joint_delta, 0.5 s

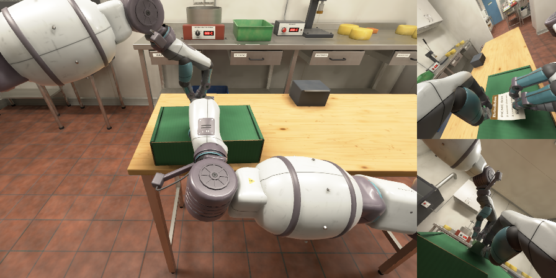R joints 99 33 -81 130 -29 -93 80, 736 13 121, 87 -2 -50, 50 -1 87, 0, tips 22 49 152, 30 64 154, 6 67 154. L joints 126 37 -77 91 94 -66 -7, 823 36 141, 1 0 -100, -50 87 -1, 0, tips 21 -49 153, 30 -64 154, 6 -63 154. Torso joints 288. Base. Head 0 37. Camera 262 0 411, 80 0 -60, 0 -100 0

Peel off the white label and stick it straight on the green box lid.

Rt502508498i500492497m500497498 L480485493513469521526500t501498500i500503499 B500500500
